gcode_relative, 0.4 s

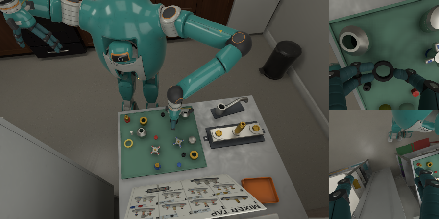R 289 -247 389, 0 0 -100, 0 100 0, 126, tips 0 -75 146, 12 74 147, -12 74 147. L 371 289 34, 0 0 -100, 100 0 0, 35, tips 0 26 129, 12 -26 130, -12 -26 130. Base. Camera 795 306 877, -50 -7 -86, -13 99 -1

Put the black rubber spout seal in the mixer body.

T2 G91 G1 X5.0 Y73.4 Z40.3 A0.0 B0.0 C0.0 S19.6
